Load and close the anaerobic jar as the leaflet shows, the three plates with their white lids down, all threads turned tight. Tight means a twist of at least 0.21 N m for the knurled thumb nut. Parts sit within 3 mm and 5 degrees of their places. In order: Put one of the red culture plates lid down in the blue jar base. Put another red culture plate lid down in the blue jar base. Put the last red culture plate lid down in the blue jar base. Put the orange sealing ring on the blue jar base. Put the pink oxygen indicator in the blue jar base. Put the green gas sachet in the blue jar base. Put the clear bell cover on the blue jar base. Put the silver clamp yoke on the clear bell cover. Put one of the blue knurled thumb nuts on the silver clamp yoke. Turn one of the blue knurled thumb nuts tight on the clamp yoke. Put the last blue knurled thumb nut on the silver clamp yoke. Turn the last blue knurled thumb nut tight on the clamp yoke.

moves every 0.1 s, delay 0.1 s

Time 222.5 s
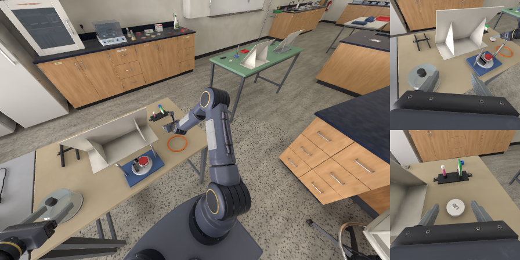C548 R451670414454556569583500555079e518574351 L376633275490557582599500512078e418536199 E463549

hold
R500499499
R500499499
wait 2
R499502501
R497506505
R495512509500501500500e489512505
R493517511
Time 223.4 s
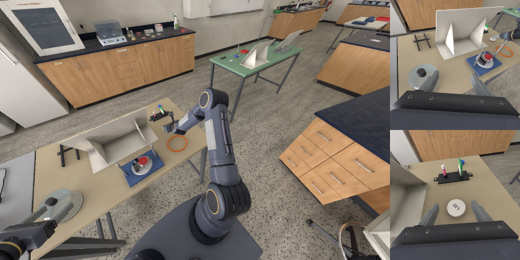C548 R450671415454556569583500555079e517575351 L376633275490557582599500512078e418536199 E463549

R493519510
R496518507
R499512503
R500508500
hold
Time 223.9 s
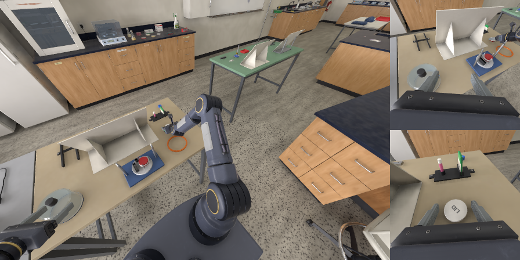C548 R448680419455556570584500554079e513584354 L376633275490557581599500512078e418536199 E463549

hold
R501499499500500500466
hold
hold
hold
hold
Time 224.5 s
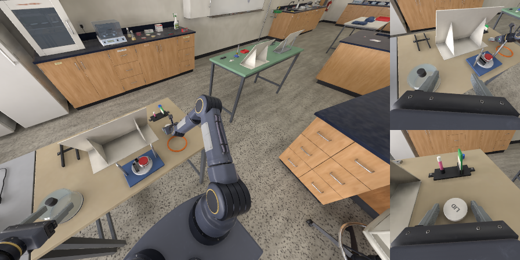C548 R448681419455556570584500554069e513585355 L376633275490557582599500512078e418536199 E463549

hold
hold
hold
R500493499 L501498500
R499485497499500501500 L502498501
R497474488495499502500 L503496503502501499500
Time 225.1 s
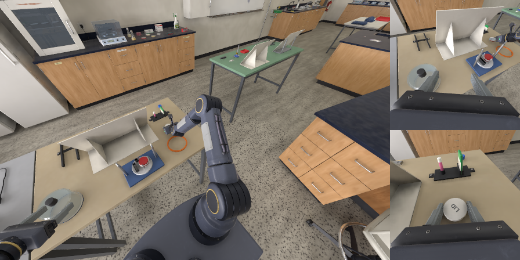C548 R447680419455556570584500554055e513584355 L376633275490557582599500512078e418536199 E463549

R494466478491499505500 L504495505503502498500
R489463464486498508500 L504493507503502498500
R485466453481498510500 L505492508504502497500
R483468447478497511500 L506490510505502497500
R482469445477497511500 L507489512506502497500
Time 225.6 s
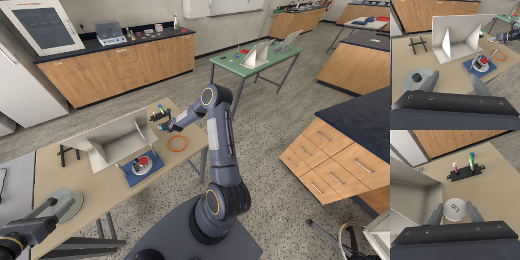C548 R442664403446564554581523554055e519569348 L378630279495553585599495509078e417536199 E463549

R483468445477497511500 L508488514506503496500
R482467444477497512500 L509487514507503495500
R482467444477497512500 L509486515507503495500
R483467444477497512500e513485486 L509486515508503496497
R483466444477497512500e511486486 L509486515508503496500
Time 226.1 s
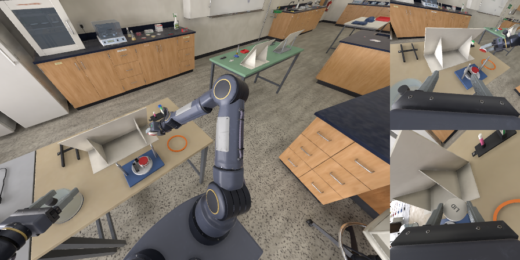C548 R433647375430567525570558541055e527557339 L382623287503543590599487503078e415536200 E463549

R482465443476497513500e511490489 L509486515508503495500
R481466445476497513500e510496494 L509486516507503495500
R479467446475497513500e509502501 L509487516507503496500
R474469445473496514500 L509488517507503496500
R470473448473496514500 L509491516507503496500
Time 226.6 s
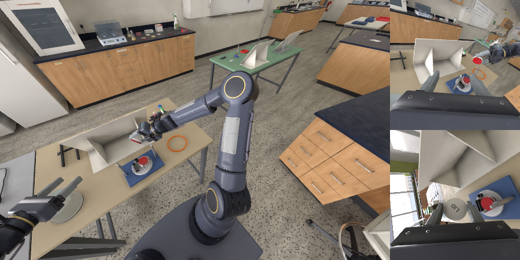C548 R423630346416554494553584513055e533552334 L386617295511530595598479496075e412538202 E463549

R464478450471496515500 L509492516507503496500
R461483455471496516500e491561546 L507494514506503496500
R457487459470497517500 L506495512505502497500
R457490465470497516500e475590544 L506497511504502498500
R462492471474497513500e469577528 L506498508503501498500
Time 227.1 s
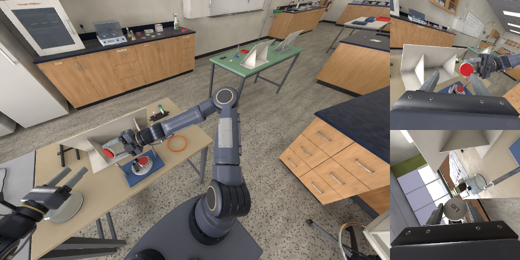C548 R402621323407519469529591469055e530576352 L390614303517520597596474489075e405540204 E463549

R470495477480498511500e471561515 L504499506502501499500
R483497486488499507500e480538506 L503500504502501499500
R492499493 L502500503
R499500498499500501500
R501500498
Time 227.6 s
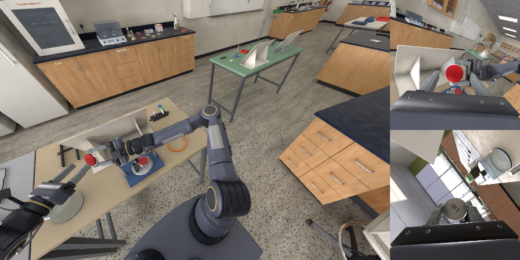C548 R391619315407498464519583448055e518602360 L391614306519516597595472486075e402542206 E463549

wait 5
L501500499
hold
hold
hold
L502501503
L504504508
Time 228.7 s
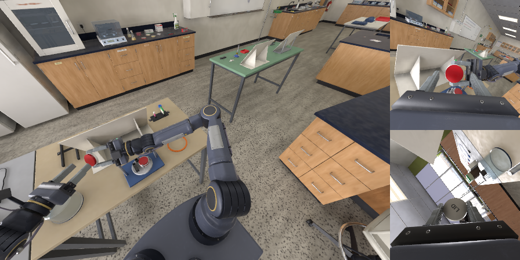C548 R391620315407498464518583447055e518603360 L391614306519516597595472486075e402542206 E463549

L505508515
L506510520
L506509517
L505506512
L503502505
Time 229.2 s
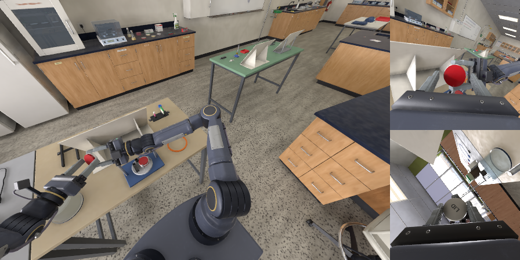C548 R391620315407498464518583447055e518603360 L393619314519516597595472486075e396546211 E463549

hold
hold
L501500499500499500470
hold
hold
hold
